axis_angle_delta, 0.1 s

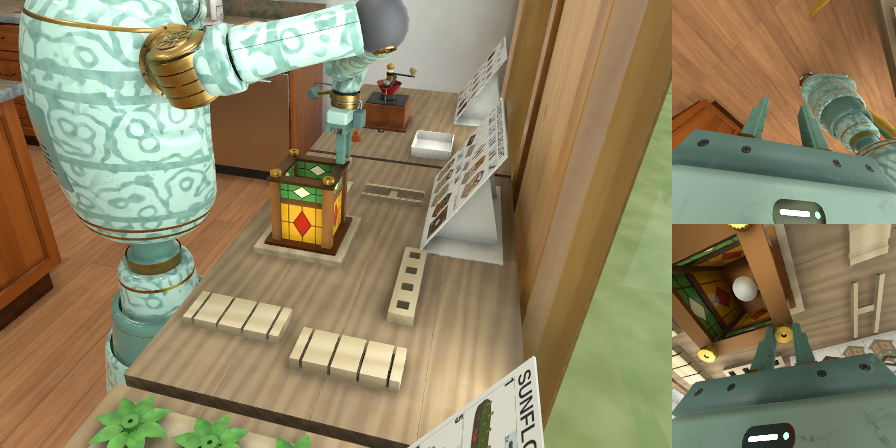R 419 -170 998, 0 0 -100, 82 58 0, 23. L 301 406 1042, 2 0 -100, -16 -99 -1, 42. Base. Camera -228 -1060 1468, 50 70 -51, 82 -57 3

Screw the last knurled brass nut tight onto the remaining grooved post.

right position: 0.1 0.1 0.2; gripper: 3.8
left position: 0.0 0.0 0.0
base: 0.0 0.0 0.0
